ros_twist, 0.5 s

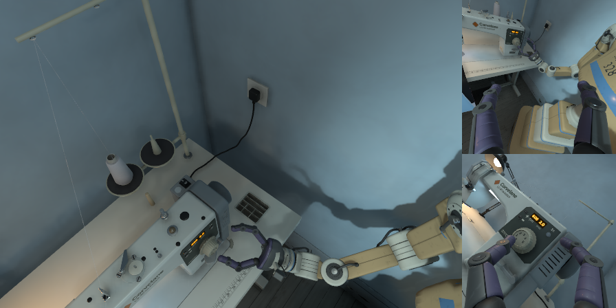R 458 -368 164, 89 -21 40, -45 -57 69, 76, tips 0 -49 146, 0 44 147. L 356 114 344, -6 -91 -40, -89 -13 43, 126, tips 0 75 146, 0 -74 147. Camera 445 -113 920, -1 -58 -81, -100 8 -4

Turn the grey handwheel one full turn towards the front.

right_twist: {linear: {x: -0.075, y: -0.164, z: 0.076}, angular: {x: 0.75, y: -0.37, z: 1.33}}
right_gripper: {position: 0.102}
right_thumb: {thumb_x: 0.000, thumb_y: 0.013, thumb_z: 0.004}
right_index: {index_x: 0.000, index_y: 0.000, index_z: 0.000}
left_twist: {linear: {x: 0.001, y: -0.003, z: 0.000}, angular: {x: 0.00, y: 0.00, z: 0.00}}
left_gripper: {position: 0.126}
left_thumb: {thumb_x: 0.000, thumb_y: 0.000, thumb_z: 0.000}
left_index: {index_x: 0.000, index_y: 0.000, index_z: 0.000}
